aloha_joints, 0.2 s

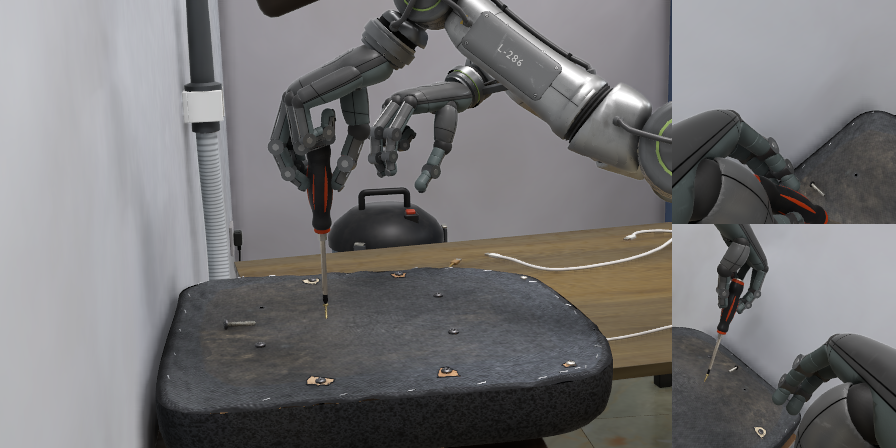R joints 48 12 81 48 -67 -18, 828 -82 374, 27 41 -87, 70 54 47, 44, tips 18 24 148, 28 86 149, 8 86 149, -12 48 79, -26 47 71. L joints 66 11 63 4 -86 16, 901 180 423, 9 1 -100, -99 -6 -9, 19, tips 17 -38 148, 28 -72 149, 7 -76 149, -12 -49 69, -26 -48 62. Torso joints 480. Camera 677 1450 672, 16 -96 -23, -99 -15 -4
[1.156, 0.192, 1.108, 0.073, -1.503, 0.286, 0.16, 0.017, -0.038, 0.148, 0.028, -0.072, 0.149, 0.007, -0.076, 0.149, -0.012, -0.049, 0.069, -0.026, -0.048, 0.062, 0.833, 0.209, 1.409, 0.837, -1.176, -0.316, 0.39, 0.018, 0.024, 0.148, 0.028, 0.086, 0.149, 0.008, 0.086, 0.149, -0.012, 0.048, 0.079, -0.026, 0.047, 0.071, 0.480]

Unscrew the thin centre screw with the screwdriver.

[1.187, 0.093, 1.062, -0.292, -1.657, 0.738, 0.03, 0.020, -0.063, 0.138, 0.026, -0.062, 0.145, 0.007, -0.062, 0.144, -0.012, -0.050, 0.067, -0.025, -0.049, 0.062, 0.835, 0.209, 1.406, 0.837, -1.175, -0.317, 0.39, 0.018, 0.024, 0.148, 0.028, 0.086, 0.149, 0.008, 0.087, 0.148, -0.012, 0.048, 0.078, -0.025, 0.047, 0.071, 0.480]
